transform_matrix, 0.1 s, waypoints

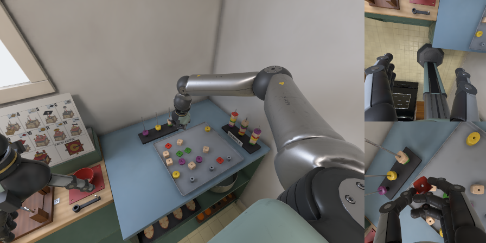R 660 -358 147, 34 -13 -93, -71 -68 -17, 0, tips 0 -28 146, 23 14 147, 0 -15 123, -23 -20 110. L 390 132 365, 0 0 -100, 0 -100 0, 126, tips 0 76 145, 23 -74 147, 0 -74 147, -23 -74 147. Base. Head -32 42. Camera 127 -45 730, 63 -39 -67, -53 -85 0
right matrix: 0.612 -0.713 0.343 0.660 -0.722 -0.680 -0.126 -0.358 0.323 -0.171 -0.931 0.147; gripper: 0.000; thumb: 0.000 -0.028 0.146; index: 0.023 0.014 0.147; middle: 0.000 -0.015 0.123; ring: -0.023 -0.020 0.110
left matrix: 1.000 0.001 -0.002 0.390 0.001 -1.000 0.001 0.132 -0.002 -0.001 -1.000 0.365; gripper: 0.126; thumb: 0.000 0.076 0.145; index: 0.023 -0.074 0.147; middle: 0.000 -0.074 0.147; ring: -0.023 -0.074 0.147
base: 0.000 0.000 0.000
head: -0.554 0.728

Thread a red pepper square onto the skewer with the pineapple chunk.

right matrix: 0.646 -0.678 0.350 0.711 -0.691 -0.715 -0.108 -0.308 0.323 -0.172 -0.930 0.175; gripper: 0.001; thumb: 0.000 -0.025 0.146; index: 0.023 0.010 0.145
left matrix: 1.000 0.001 -0.001 0.389 0.001 -1.000 0.000 0.132 -0.001 0.000 -1.000 0.365
head: -0.544 0.733
